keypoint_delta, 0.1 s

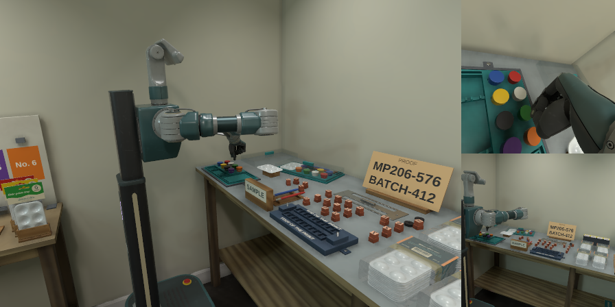R 8 416 1483, 0 99 11, 27 -10 96, 0, tips 24 45 84, 18 45 122, 6 44 74, -10 40 66, -22 39 60. Base. Camera 488, -1 25 97, 100 4 0

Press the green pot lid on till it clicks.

R506519481494496535487490536t497498498i499505501m500499501r500500500l500500500 B500500500
